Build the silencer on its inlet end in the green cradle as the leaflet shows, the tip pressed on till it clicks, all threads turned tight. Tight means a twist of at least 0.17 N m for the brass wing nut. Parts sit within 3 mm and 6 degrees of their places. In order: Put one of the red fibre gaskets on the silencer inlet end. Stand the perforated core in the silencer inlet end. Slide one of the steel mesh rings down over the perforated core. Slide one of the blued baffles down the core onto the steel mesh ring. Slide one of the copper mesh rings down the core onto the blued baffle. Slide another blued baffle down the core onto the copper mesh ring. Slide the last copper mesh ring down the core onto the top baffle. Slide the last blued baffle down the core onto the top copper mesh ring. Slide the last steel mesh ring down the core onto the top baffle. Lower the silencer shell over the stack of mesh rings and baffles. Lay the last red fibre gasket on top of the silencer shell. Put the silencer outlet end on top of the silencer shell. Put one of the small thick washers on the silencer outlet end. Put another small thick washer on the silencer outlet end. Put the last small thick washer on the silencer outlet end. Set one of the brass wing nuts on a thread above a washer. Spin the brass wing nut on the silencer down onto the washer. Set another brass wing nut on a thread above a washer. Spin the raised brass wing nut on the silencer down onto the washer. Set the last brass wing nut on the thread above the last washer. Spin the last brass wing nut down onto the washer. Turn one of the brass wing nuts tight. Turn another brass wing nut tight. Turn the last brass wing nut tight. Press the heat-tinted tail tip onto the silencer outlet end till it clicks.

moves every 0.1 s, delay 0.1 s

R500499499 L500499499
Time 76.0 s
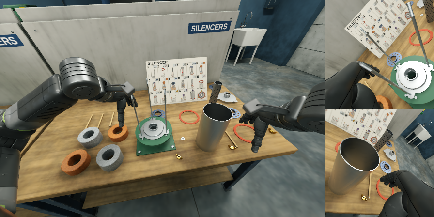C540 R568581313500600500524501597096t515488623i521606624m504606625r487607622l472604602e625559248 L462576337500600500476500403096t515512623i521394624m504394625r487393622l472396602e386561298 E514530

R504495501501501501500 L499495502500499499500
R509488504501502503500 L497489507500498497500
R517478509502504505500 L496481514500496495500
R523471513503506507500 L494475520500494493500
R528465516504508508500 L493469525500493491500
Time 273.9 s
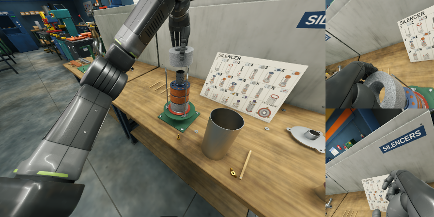C541 R619515318431534564568501573029t516516607i516577608m506544574r490540566l479539559e625532198 L518536378500600500478500402093t515510624i521403625m504402625r487404621l472409609e456535326 E523532

hold
hold
Lt497476504i499518501m502512500
L497498500
hold
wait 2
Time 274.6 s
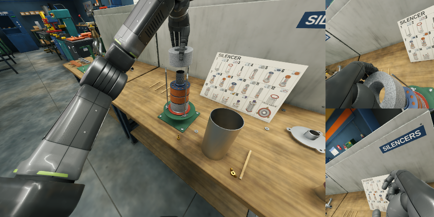C541 R619515318431534564568501573029t516516607i516577608m506544574r490540566l479539559e625532198 L517536378500600500478500402093t514511623i522404625m504402625r487404621l472409609e456535326 E523532

L499506499500501501500
L500514498499501501500t500475504
L500519499
L500520499499500501500
L499520499
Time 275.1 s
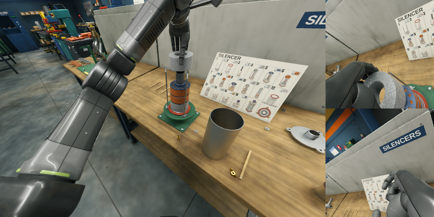C541 R619515318431535563568501573029t516516607i516577608m506544574r490540566l479539559e625531198 L518542378499600499477499403092t515510624i522404625m504402625r487404621l472409609e454540327 E523532

L499521499
L498524499
L498525499
L498521499
L499514499e494508500
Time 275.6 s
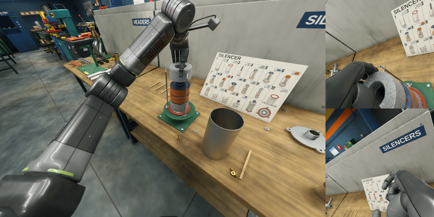C541 R619515318431535563568501573029t516516607i516577608m506544574r490540566l479539559e625532198 L518554378498600499477498403092t515510624i522404625m504402625r487404621l472409609e452548329 E523532

L499509499
L499506499
L498508500t500476504r500506501
L498507500
L499503499
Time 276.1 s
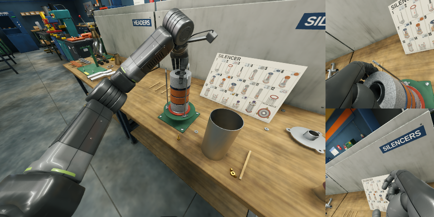C541 R619516318431534564568501573029t516516607i516577608m506544574r490540566l479539559e626532198 L518561378498600499477498403092t515510624i522404625m504402625r487404622l472409609e450552330 E523532

L499499499t500476504i498518501m501511500r501504500
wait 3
L498500499t499482503i498513501m501509500
Lt500494501i499504500m500503500r500501500
Lt500501500i500499500m500499500r500499500
Lt500502499m500498500r500498500l500499499
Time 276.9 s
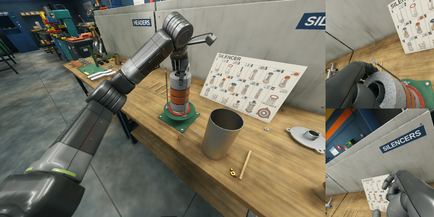C541 R619516319431534564568501573029t516516607i516577608m506544574r490540566l479539559e626532198 L518563378498600499477499403093t516511623i521403625m504402625r487404621l472409609e449553330 E523532

Lt500501499i500498500m500498500r500498500l500498499
L499499500t500501499i500498500m500498500r500497500l500496499
Lt500506497i500494500m500493500r500493500l500493497
Lt499507496i500489497m500490498r500488498l499489495
Lt499504498l499486492
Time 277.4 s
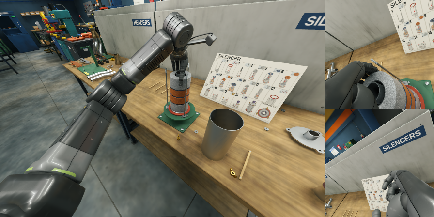C541 R619516319431535564568501573029t516516607i516577608m506544574r490540566l479539559e626532198 L518563379498600499477498403096t516516621i522396624m504395625r487397622l473405607e449553330 E523532

Lt499500500
Lt502498501
Lt500498502
hold
hold
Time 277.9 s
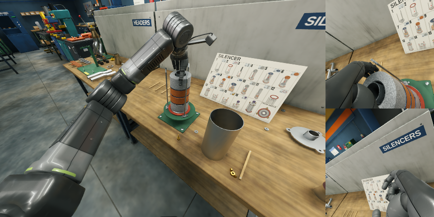C541 R619516319431534564568501573029t516516607i516577608m506544574r490540566l479539559e626532198 L518563378498600499477498403096t515517621i521390622m504389623r487390620l472392599e449553330 E523532

Lt500499500
hold
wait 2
L499491499t500506497i500495497m500495496r500494496l500495496
L499481499t500509495i500491495m500491494r500491494l500492494
L499469499t499508495
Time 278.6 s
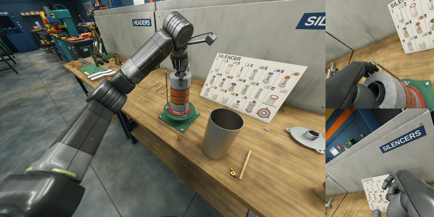C541 R619516319431535564568501573029t516516607i516577608m506544574r490540566l479539559e626532198 L518562378498600499477498403096t515517620i521389621m504388622r487388619l472391599e450552329 E523532

L499463498500500499500t498504497
L501461492499502495500t500501499l500499499
L505465484497503491500
L508472478496504487500
L510478474496505485500
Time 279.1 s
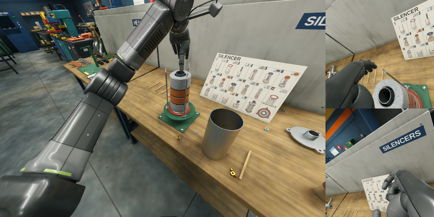C541 R619516319431534564568501573029t516516607i516577608m506544574r490540566l479539559e626532198 L520543374506600496474498403096t515525616i522381617m504380617r487381614l471384593e453543328 E523532

L510482473495506483500
L511484472494506483500e495507502
L511486472494506483500
L511489472495506483500
L511495472495505483500
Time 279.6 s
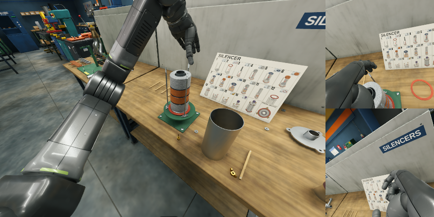C541 R619516318431534564568501573029t516516607i516577608m506544574r490540566l479539559e626532198 L528534359534593485464498407096t515525616i522381617m504380617r487381614l471384593e450548329 E523532

L511500472494505483500
L512506472494506483500
L512511473495506483500
L512517473495506483500
L512521473494506483500
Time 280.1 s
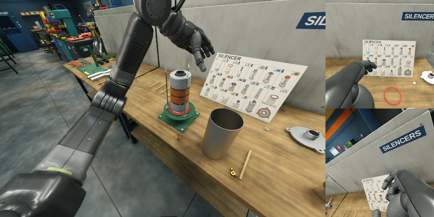C541 R619515318431534564568501573029t516516607i516577608m506544574r490540566l479539559e626532198 L535536346556579474456502410096t515525616i522381617m504380617r487381614l471384593e449561329 E523532

L512527472494506483500
L513532471494506483500
L513534472495506483500
L513535472495506483500
L511532475495505485500
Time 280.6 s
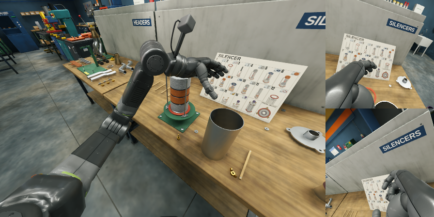C541 R619515318431535563568501573029t516516607i516577608m506544574r490540566l479539559e626532198 L543551330574553459447509415096t515525616i522381617m504380617r487381614l471384593e446594320 E523532

L509528478496505487500
L507521484497504490500
L505515488498503493500
L502507494498501496500
hold
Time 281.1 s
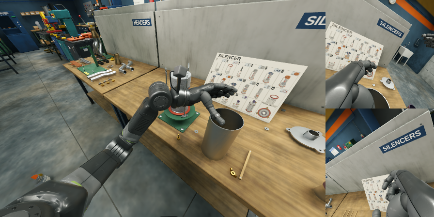C541 R619515319431534564568501573029t516516607i516577608m506544574r490540566l479539559e626532199 L548563321580536451444514419096t515525616i522381617m504380617r487381614l471384593e445609310 E523532

L499499499500500500500
hold
hold
L498506500
L498514500
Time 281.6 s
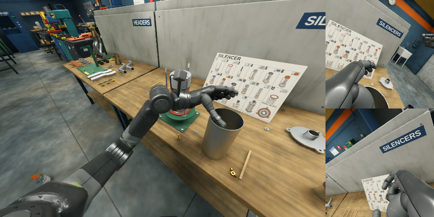C541 R619515319431534564568501573029t516516607i516577608m506544574r490540566l479539559e625532199 L548563320580535451444514418096t515525616i522381617m504380617r487381614l471384593e444610310 E523532

L498521500
L498522500
L498523500
L499523499501500500500
L499521499
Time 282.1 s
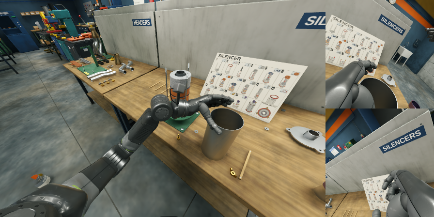C541 R619515319431535564568501573029t516516607i516577608m506544574r490540566l479539559e626532199 L548573321580535451444514419096t515525616i522381617m504380617r487381614l471384593e441615305 E523532

L499516500
L498509500
hold
hold
hold
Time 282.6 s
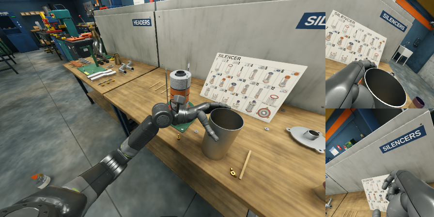C541 R619515319431534564568501573029t516516607i516577608m506544574r490540566l479539559e626532199 L548581321580536451444514419096t515525616i522381617m504380617r487381614l471384593e438618301 E523532

Lt500495503i500509505m500506504r500505504l500504504
Lt500489507i500514508m500512507r500511507l500510508
Lt500489506i500509505m500513507r500512507l500511508
Lt500492504i499500499m500513504r500513504l501510507
Lt500489503i499510503m500500499r500505502l501504503
Lt501488504m500496498
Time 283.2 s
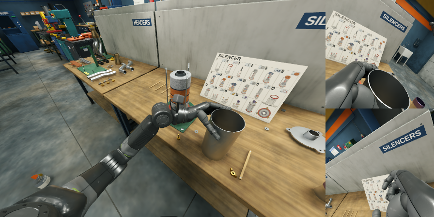C541 R619516319431535564568501573029t516516607i516577608m506544574r490540566l479539559e626532198 L548580321580536452444515419096t514519621i522386621m504396625r487396621l472396602e438618302 E523532

L500500498
Li499507503
hold
Lt499487504
hold
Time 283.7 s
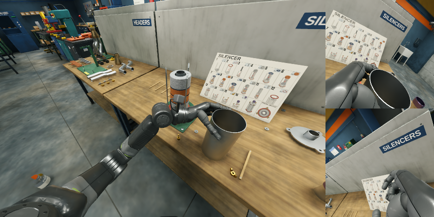C541 R619515319431534564568501573029t516516607i516577608m506544574r490540566l479539559e626532198 L548580321580536451444514419096t516516621i521389622m504391623r487395622l473398604e439618302 E523532

Lt500501500i501492496m500508502r500506500l499500500
Li502492496m500518502r500515502l499500500
Li503493496m500517502r499518502l500499500
Lt500498501i502493496m498510504r496519501
Li500493496m496508504r495519501
Li500493495m495508504r495519500
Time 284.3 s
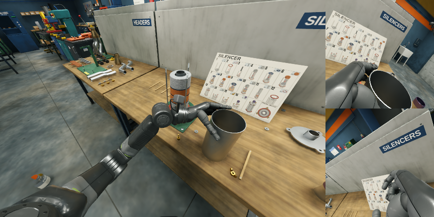C541 R619516319431534564568501573029t516516607i516577608m506544574r490540566l479539559e626532198 L548580321580536452444515419096t516522619i524381618m503401627r484406623l472398604e438617301 E523532

Lm496511502r497519499
Lm499514502r499519499
Li500497498r500517499
Lt500492503m501511500r500515500
hold
hold
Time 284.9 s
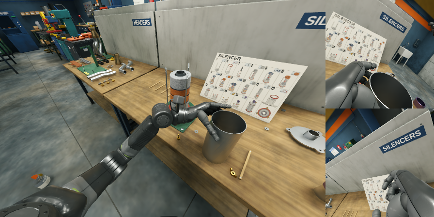C541 R619515319431534564568501573029t516516607i516577608m506544574r490540566l479539559e626532198 L548580321580536452444516419096t516526617i523378616m498406630r479412623l468399604e438618301 E523532

L499490498
L499480499
L497466503
L495458508t501494503m500506500r497502500
L493451513499499500500t501496502m500506500r499506499
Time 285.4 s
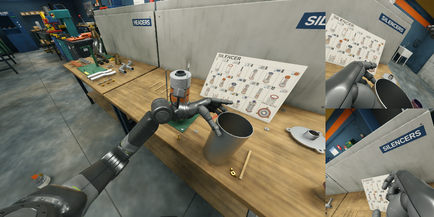C541 R619515319431534564568501573029t516516607i516577608m506544574r490540566l479539559e626532198 L547573321580536451444515419096t515520619i523378616m499414630r481424623l468399604e441614305 E523532

L491448516t500498501m500506500
L490447517500499500500
L491456514500499500500
L494477506i500497498
hold
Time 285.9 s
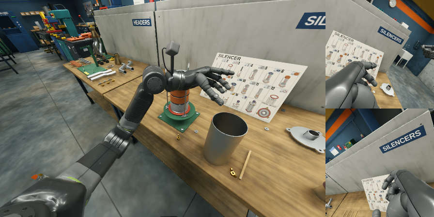C541 R619516319431534564568501573029t516516607i516577608m506544574r490540566l479539559e626532198 L544547329580536452445514418096t515516621i523377616m499421630r481429623l468399604e446597319 E523532

L499499500
L499499500
hold
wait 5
L499500499t500498501i500504502m500497500r499498500l504501500
L500504495500503500500t500493502i498521510m504478496r506469500l503500500
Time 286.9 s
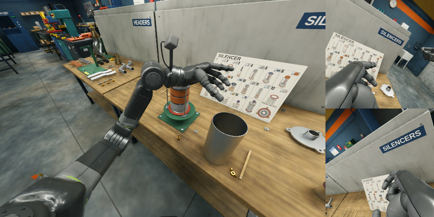C541 R619515319431534564568501573029t516516607i516577608m506544574r490540566l479539559e626532198 L544547329580536452445514418096t515516621i523377616m499421630r481429623l468399604e446598318 E523532

L502510490500506500500t500499500i498514507m504472495r505468500l502496497
L505517484500509500500t500507496i499498498m504474492r503468495l500489493
L507523480500511500500t500513493i500486492m503483492r503476490l502489493
L507525478500513500500t497510494i500487492m501486492l502490492
L507524479500513500500i500490494
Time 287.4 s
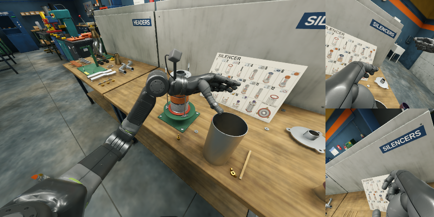C541 R619515319431534564568501573029t516516607i516577608m506544574r490540566l479539559e626532198 L546557321571536440432514428096t514523617i521383619m504385619r487383615l472387596e446603315 E523532

L505518484500510500500t501502499i500495496
L504513488500507500500i500500499m500499500
L501506493
hold
hold
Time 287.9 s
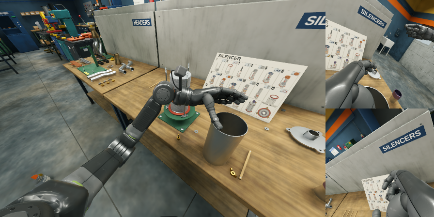C541 R619515319431534564568501573029t516516607i516577608m506544574r490540566l479539559e625532198 L548563315564536432425514436096t515525616i521381616m504380617r488381614l473387596e447607312 E523532

hold
L498507500500500499500
L498515500
L499521500
L499521500
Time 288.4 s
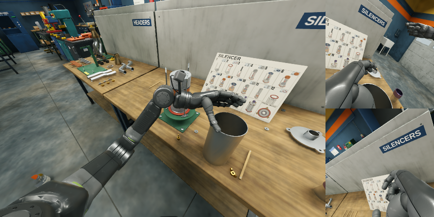C541 R619515319431535564568501573029t516516607i516577608m506544574r490540566l479539559e626532198 L548568315565535432425514436096t515525616i521381616m504381617r488381614l473387596e446610310 E523532

L499523499
L499523499
L499521499
L499517500
hold
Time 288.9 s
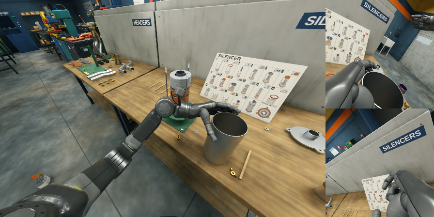C541 R619515319431534564568501573029t516516607i516577608m506544574r490540566l479539559e626532199 L548580315565535432425514436096t515525616i521381616m504381617r488381614l473387596e443615304 E523532

L499502499
hold
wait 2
Lt500495503i500507504m500506504r500506504l499512508
Lt500488506i500512507m500512507r500511507
Lt500488506i500512507m500513507r500512507
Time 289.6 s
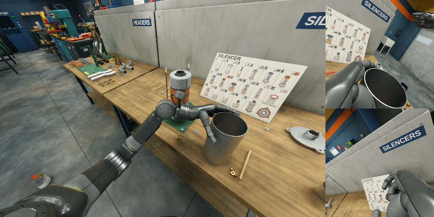C541 R619515319431534564568501573029t516516607i516577608m506544574r490540566l479539559e625532199 L548581315565535432425514436096t515520619i521386619m504386621r488386618l472398604e443616304 E523532

Li500501501m500512504r500512504
Lt500499500i499506502m500499499r500503501l499494497
Lt501499499i499508502
Lt501496500i499511504m500503501r500499500l500496498
Lt501491503i500510505r500505500l500502501
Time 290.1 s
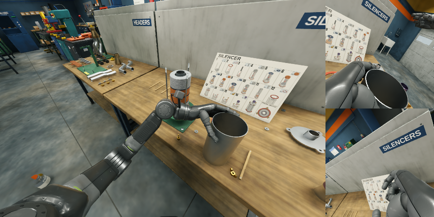C541 R619515319431534564568501573029t516516607i516577608m506544574r490540566l479539559e626532198 L548580316565535432425514436096t515516620i521389621m504391623r488394621l472396603e443616304 E523532

Lt500490503
Lt500489503i499511504
Lt499488503i499514505m500502501
Li500497499m500507500r500508500
Li503488494m500516500r500514501
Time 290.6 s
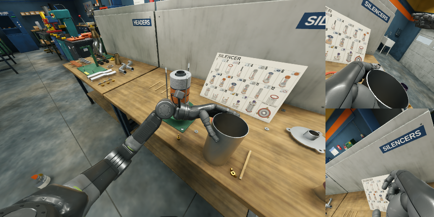C541 R619515319431535564568501573029t516516607i516577608m506544574r490540566l479539559e626532198 L548580316565535432425514436096t516515621i522386621m504396626r488399621l472399604e443616304 E523532

Li504490494
Li504491494
Li501494496
Lt498488503i499497499m501514501
Lt497488503
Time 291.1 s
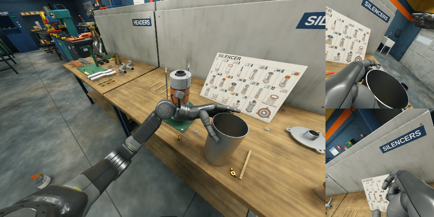C541 R619515319431534564568501573029t516516607i516577608m506544574r490540566l479539559e626532198 L548581316565535432425515436096t517515621i525373613m503397625r487400621l472399604e443616304 E523532

hold
hold
hold
L499490499
L498479499
L496463504
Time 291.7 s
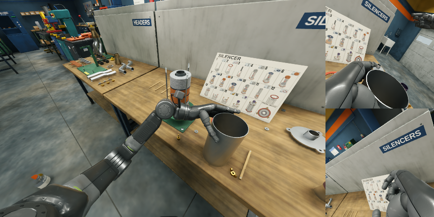C541 R619515319431535563568501573029t516516607i516577608m506544574r490540566l479539559e625532198 L548579315564535432425514436096t515516621i524375615m502398625r486401621l472399604e443614305 E523532

L493453509500499499500
L490445514500497500500
L489444516500496500500
L488443518500496500500
L488445518500497500500
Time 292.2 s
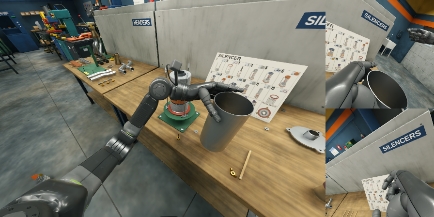C541 R619515318431534564568501573029t516516607i516577608m506544574r490540566l479539559e625532198 L545557321567535434427514433096t514516621i524375615m502398626r486401621l472399604e446603315 E523532

L488444518501497499500
L489444518500496499500
L488444517500496500500
L488443517500496500500
L488445517500497500500
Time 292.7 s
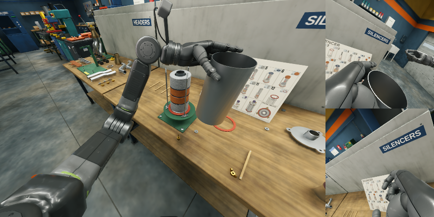C541 R619515318431534564568501573029t516516607i516577608m506544574r490540566l479539559e625532198 L540527331571535439431514429096t514516621i524375615m502398626r486401621l472399604e450578326 E523532

L488444517500496500500
L488444517501496500500
L488444518501496499500
L486448522500495499500
L483454527500494500500
